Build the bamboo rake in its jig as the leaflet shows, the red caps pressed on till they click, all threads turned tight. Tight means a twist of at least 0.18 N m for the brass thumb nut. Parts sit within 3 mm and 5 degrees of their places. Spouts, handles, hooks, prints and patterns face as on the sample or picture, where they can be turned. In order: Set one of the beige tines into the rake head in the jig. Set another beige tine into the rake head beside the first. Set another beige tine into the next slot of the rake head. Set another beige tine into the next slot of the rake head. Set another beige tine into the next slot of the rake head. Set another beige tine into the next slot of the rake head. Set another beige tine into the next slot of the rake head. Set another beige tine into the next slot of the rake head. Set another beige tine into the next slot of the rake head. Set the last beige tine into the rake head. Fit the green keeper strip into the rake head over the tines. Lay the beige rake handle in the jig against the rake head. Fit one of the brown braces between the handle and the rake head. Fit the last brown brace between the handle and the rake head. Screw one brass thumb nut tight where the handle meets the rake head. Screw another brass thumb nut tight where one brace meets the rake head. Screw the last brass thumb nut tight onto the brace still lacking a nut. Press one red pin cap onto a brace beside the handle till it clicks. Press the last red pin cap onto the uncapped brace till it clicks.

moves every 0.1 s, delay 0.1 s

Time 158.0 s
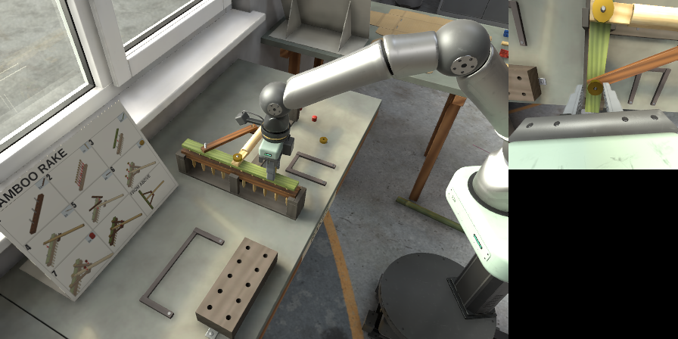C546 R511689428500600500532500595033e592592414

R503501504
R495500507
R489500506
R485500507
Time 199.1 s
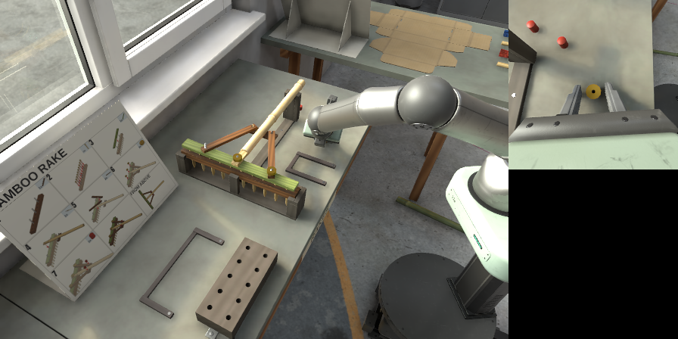C546 R556717493519580557595500467041e580612400

hold
hold
hold
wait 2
R499488500500498500500
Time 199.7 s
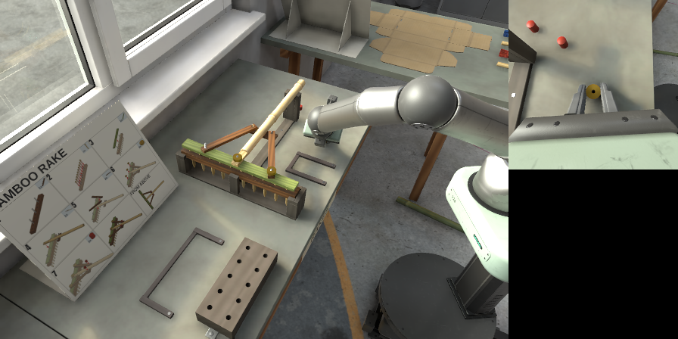C546 R556717493519580557595500467024e580612400

R499474500500494500500
R498461500500487500500
R493452499501481500500
R484451495500476499500
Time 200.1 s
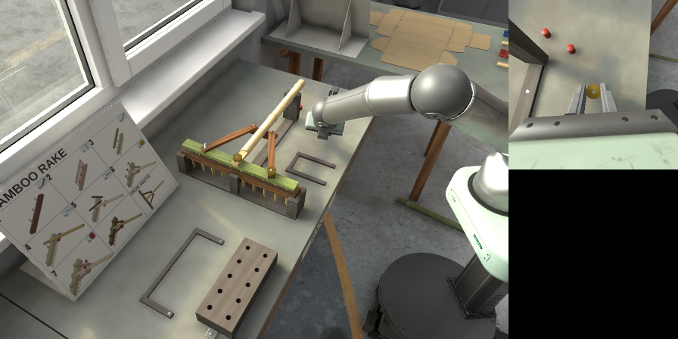C546 R555707493513580559598500478024e585603399

R473456491500472499500
R462467486500472500500
R453478481500474500500
R448487480500476500500
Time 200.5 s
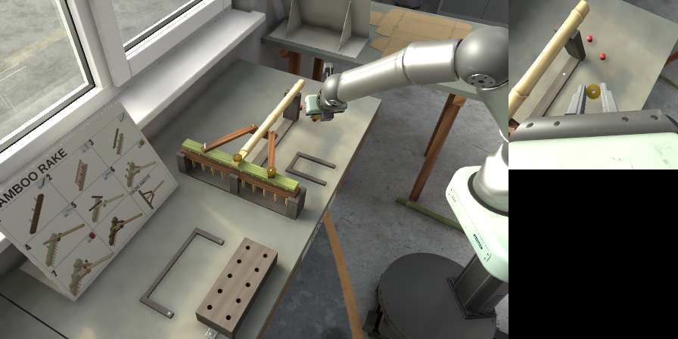C546 R544688489490580559598500518024e599587401

R447492479500477501500
R447494478500477501500
R447494477500477500500
R448494477500478500500
